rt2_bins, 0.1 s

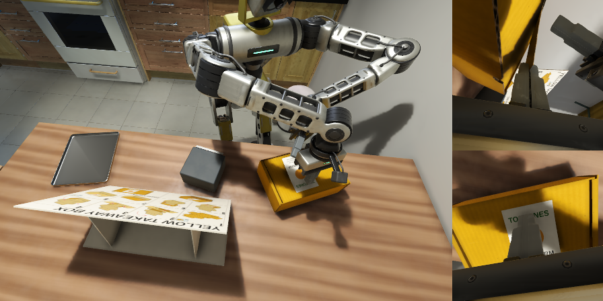R 558 -7 120, 17 0 -98, 4 -100 0, 0. L 461 -3 102, 74 -65 -18, 24 1 97, 0. Base. Camera 725 -311 660, -51 15 -85, 27 96 1

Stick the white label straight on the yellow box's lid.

0 128 128 128 128 128 128 255 128 128 128 128 128 128 255 128 128 128
